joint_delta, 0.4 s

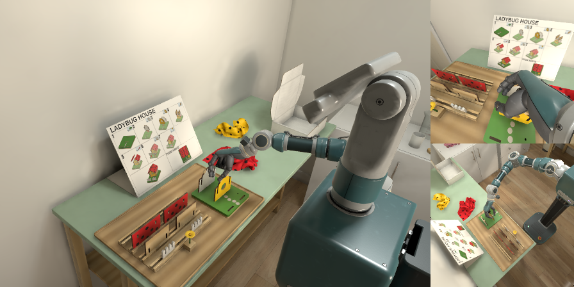R joints 22 71 -34 97 93 -37 16, 539 -290 150, 2 54 -84, 100 1 3, 20, tips 15 29 124, 23 64 125, 7 65 125, -10 40 66, -21 39 59. Torso joints 790. Base. Camera -3 489 903, 49 -68 -54, -78 -62 7

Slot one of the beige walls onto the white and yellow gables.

R604418418615110340776499t500500500i500500500m500500500r500500500l500500500 B500500500
